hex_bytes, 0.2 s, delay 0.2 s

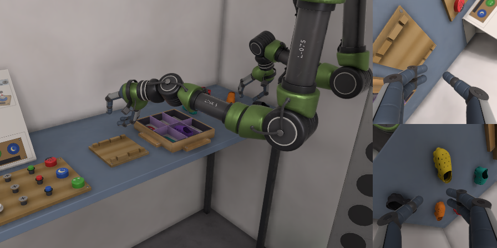R 274 505 1369, -37 90 25, -93 -36 -6, 45, tips 0 -32 146, 12 30 147, -12 31 147. L -205 463 1033, -57 74 36, -77 -63 8, 30, tips 0 24 145, 12 -23 147, -12 -23 147. Base. Camera 594, 2 42 91, 100 -4 0

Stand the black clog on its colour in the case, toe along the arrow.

7A16D68048CC96B614A2D800800800800800800800800800800800800800800800C44800800800800800800800800800800800800
